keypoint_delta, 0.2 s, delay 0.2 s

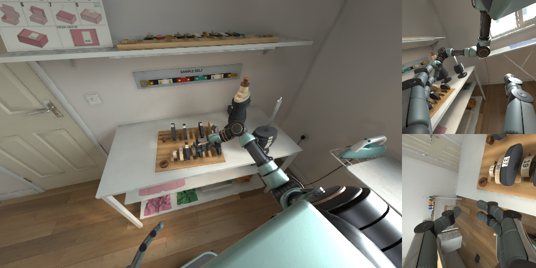R -24 533 468, -84 54 3, 52 79 33, 28, tips 0 -23 145, 12 22 147, -12 22 147. L -79 475 39, 82 -5 56, 54 40 -75, 126, tips 0 75 145, 12 -74 147, -12 -74 147. Base. Head -26 43. Camera 784, 0 68 73, 100 0 0

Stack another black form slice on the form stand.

R471502534527545545554534544t500500500i500500500m500500500 L500500500500500500500500500 B500500500
